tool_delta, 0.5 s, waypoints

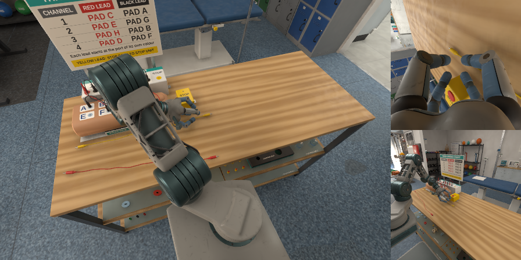R -13 651 537, 71 60 37, -71 57 42, 35, tips 0 -27 158, 28 0 157, 0 27 158, -27 0 158. Base. Head -18 56. Camera 1526, 0 83 56, 100 0 0

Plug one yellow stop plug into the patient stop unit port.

R484474553499500502499i500500500m500500500r500500500 B500500500 E501500
